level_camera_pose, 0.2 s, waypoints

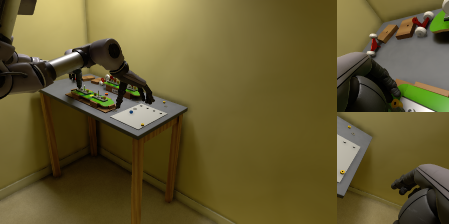R -106 342 787, 0 100 0, 77 0 64, 96, tips 15 -12 123, 26 105 124, 5 106 125, -16 106 122, -40 102 103. L -507 499 1343, 1 100 0, 31 0 -95, 16, tips 16 -31 125, 22 -62 126, 5 -62 125, -12 -41 59, -27 -39 54. Base. Camera 1348, 4 43 90, 100 -8 0
R473586447500600500577500564096t500500500i500500500m500500500r500500500l500500500 L373625586501600500531500405016t500500500i500500500m500500500r500500500l500500500 B500500500

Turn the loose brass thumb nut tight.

L373625586500600500543500410016m500499500r500501505l500501505
